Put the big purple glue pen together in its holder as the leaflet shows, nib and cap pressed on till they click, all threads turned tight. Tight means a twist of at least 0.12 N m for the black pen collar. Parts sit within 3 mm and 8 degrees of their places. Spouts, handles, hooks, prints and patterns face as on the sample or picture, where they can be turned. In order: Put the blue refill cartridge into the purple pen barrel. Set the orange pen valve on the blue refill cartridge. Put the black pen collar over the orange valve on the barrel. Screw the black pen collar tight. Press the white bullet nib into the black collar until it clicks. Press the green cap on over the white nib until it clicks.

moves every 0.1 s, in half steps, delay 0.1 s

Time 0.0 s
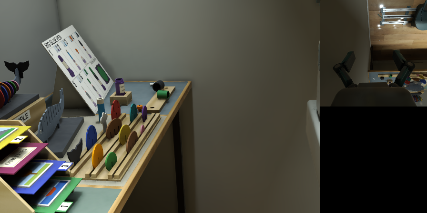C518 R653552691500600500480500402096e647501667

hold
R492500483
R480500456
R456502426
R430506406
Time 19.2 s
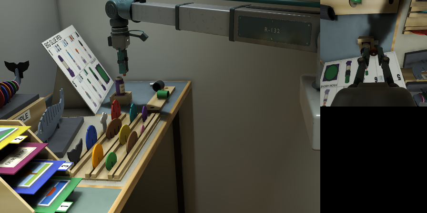C518 R458596668500600499480499402021e478541650

R469518550
R485522524
R493514510
hold
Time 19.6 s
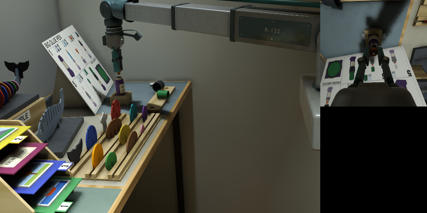C518 R452598677500600499480499402021e471542660

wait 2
R501506498501500498500
R500512496
R499520497
R499524497
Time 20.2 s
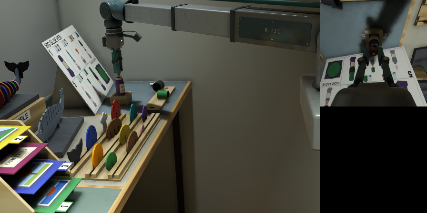C518 R452599676500600500480500402021e470543660

R500524500
R500522500
hold
hold
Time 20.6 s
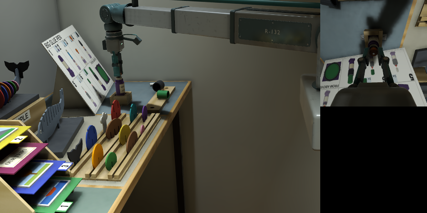C518 R452602676500600500480500402021e470546659

hold
hold
R500512500
R500514500
R499516502
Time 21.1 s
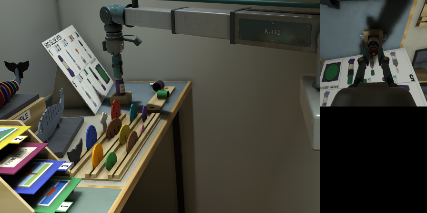C518 R452603676500600500480500402021e470546659

R501516503
hold
hold
R499506502
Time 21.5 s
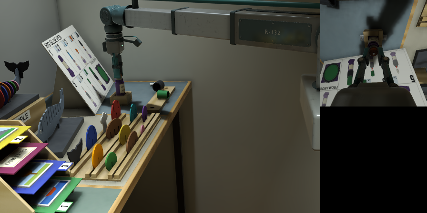C518 R452603676500600500480500402021e470547659

R500502500
hold
hold
R502500501500500500535
hold
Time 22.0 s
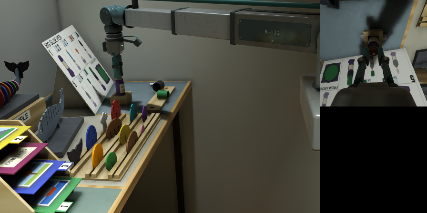C518 R452603676500600500480500402021e470547659

hold
hold
hold
hold
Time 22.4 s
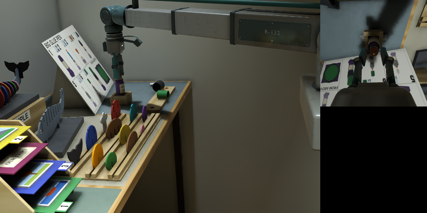C518 R452603676500600500480500402044e471547659

hold
hold
R500496500
R500474500500502500500
R507450505500510500500
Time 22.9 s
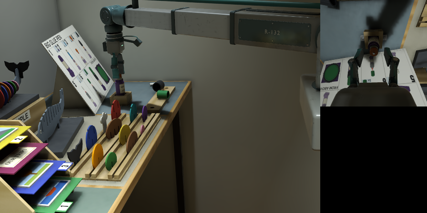C518 R452603676501600500480500402056e470547659

R536448527496540498500
R570464548493574497500
R592490564489602495500
R597510567488614493500
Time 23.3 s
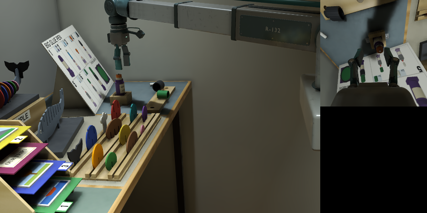C518 R459596681501600497455498411056e474540663

R592520564488620493500
R587526560488620493500
R585532559490622493500
R585536559490620493500
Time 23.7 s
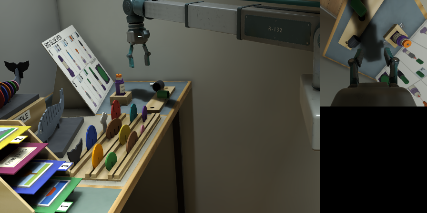C518 R475599692500599489408496460056e488543677

R585544559489614495500
R581552555489602495500
R560558537493576497500
R535556520495550496500
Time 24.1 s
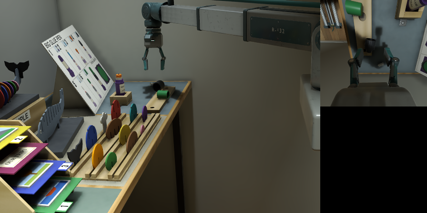C518 R488607702495599484403499523056e504549689

R515540506499526497500
hold
hold
hold
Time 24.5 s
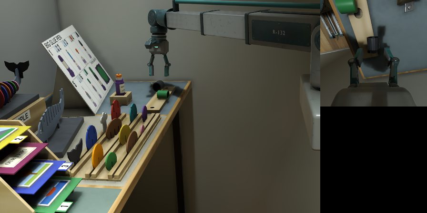C518 R491613703494599484408500539056e509556691

hold
R499516497
R498532495
R497544492
R495548491499500502500
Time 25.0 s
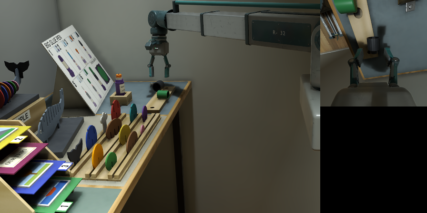C518 R491614703494599484408500539056e509558691

R497548492
R497544492
R498534495
R498524495
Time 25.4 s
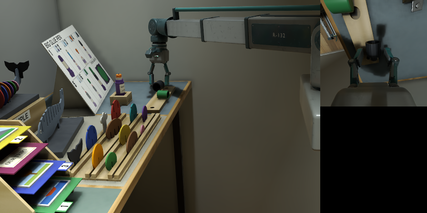C518 R491623701493598484408500539056e508565690

R499512497
hold
hold
hold
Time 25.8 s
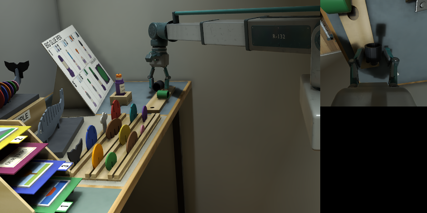C518 R490626701493598484408500539056e508568689

R500500500500500500460
R500500500500500500460
R500500500500500500460
R500500500500500500460
R500500500500500500460
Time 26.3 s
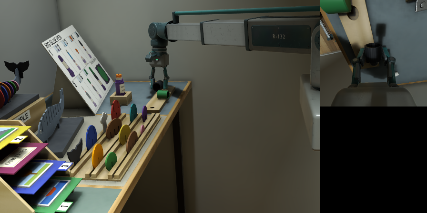C518 R490626701493598484408500539043e508568689

R500500500500500500490
R500500500500500500490
R500500500500500500490
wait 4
R498474499507494503500
R495446498516486507500
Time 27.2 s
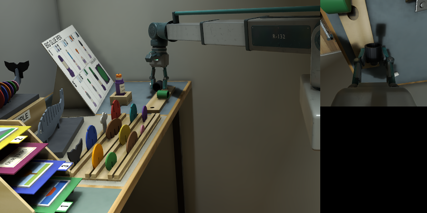C518 R490626701493598484408500539038e508568689

R482418490539470515500
R470406484561454525500
R454410475578442532500
R444420469583436534500
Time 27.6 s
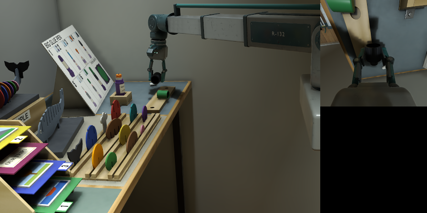C518 R488615700486599500404487524038e510558679

R435432463587434536500
R431442459587434536500
R428450455587434536500
R428456455584434537500
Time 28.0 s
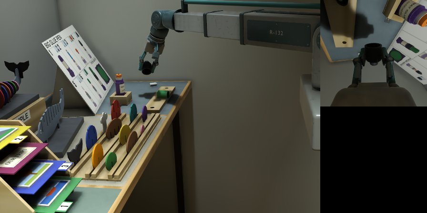C518 R478603694460584536409467476038e516554654

R433464458575442533500
R443472462566452529500
R449476467557458525500
R451480467551462523500
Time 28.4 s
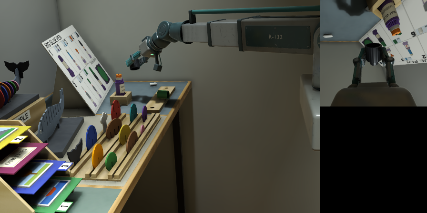C518 R466596687431555548431472433038e521563640

R449484467549464522500
R448488464548466521500
R450494465545468518500
R458510471537472514500
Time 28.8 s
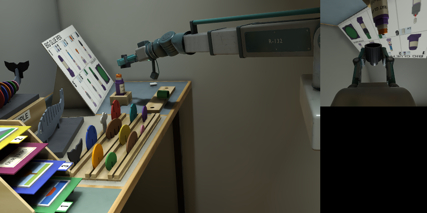C518 R458593681416531544450487414038e522572637

R471518481526480511500
R485518489515488506500
hold
hold
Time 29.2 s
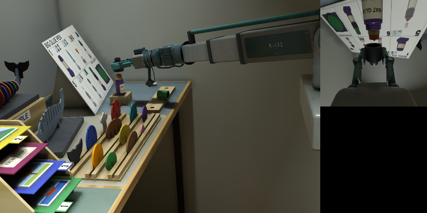C518 R452595677409518537462499407038e520580637

hold
hold
R500506500
R501512498
R501522498
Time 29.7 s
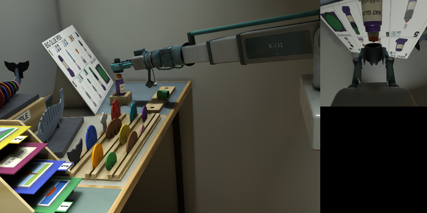C518 R452596677408518536463500407038e520581637

R501530498
R500534500
R500534500
R500530500
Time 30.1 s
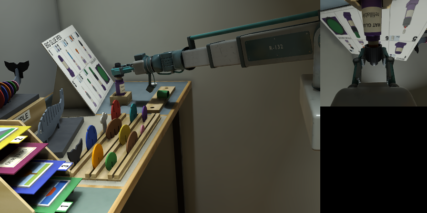C518 R452601676408518536463500407038e520585637

R500524500
R500514500
R500508500
hold
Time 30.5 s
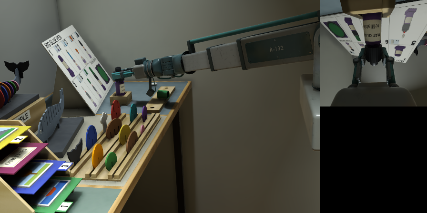C518 R452604676408518536463500407038e520588637

hold
R500504500500500500522
hold
hold
hold
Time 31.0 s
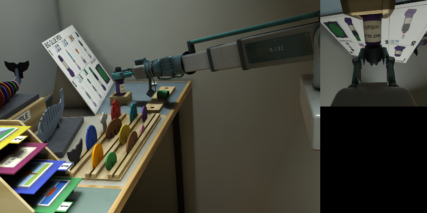C518 R452605676408517536463500407045e520589637

hold
hold
R503498499
R517482492
R532466488503496497500
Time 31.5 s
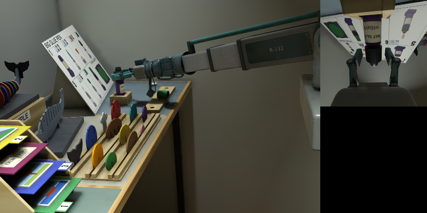C518 R452605676408517536463500407061e520589637

R531462485520472485500
R516468488540444469500
R502484495553424458500
R496492498560414454500
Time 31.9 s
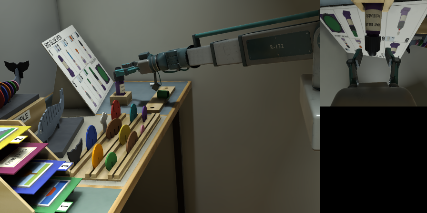C518 R456599674406521526476511404061e525582640

R494498499560410452500
R494500499561408450500
R493500501561408450500
R495500502561410450500
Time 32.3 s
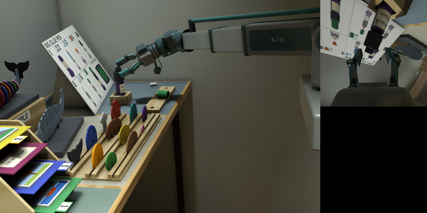C518 R455598673411544490531544415061e521570659

R494500504561410450500
R496500505561410450500
R493500506560410452500
R495500507560410452500
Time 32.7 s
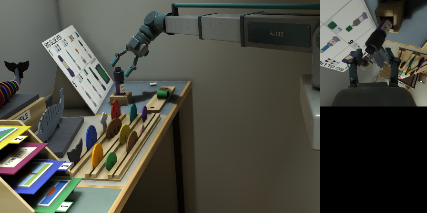C518 R454598674439574471578550463061e504556670

R494498508563410451500
R494498508563410451500
R492502509560414454500
R490512509553424458500
